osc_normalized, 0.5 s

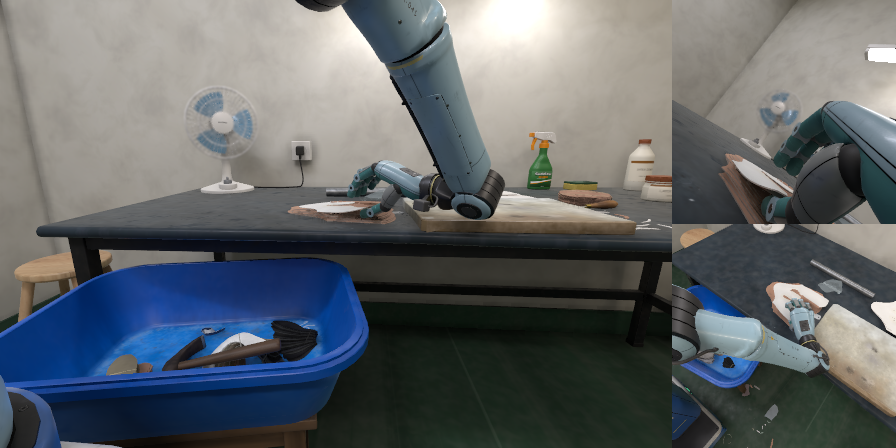R 890 -277 745, 50 62 -60, 38 47 80, 34, tips 18 29 148, 25 81 149, 5 81 149, -15 82 145, -33 84 130. Camera 155 -288 865, 97 9 -23, 9 -100 -1

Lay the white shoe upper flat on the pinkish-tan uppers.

[-0.231, -0.202, 0.031, 0.000, 0.000, 0.000, 0.40, 0.000, 0.000, 0.000, 0.000, 0.000, 0.000, 0.000, 0.000, 0.000, 0.000, 0.000, 0.000, 0.000, 0.000, 0.000]
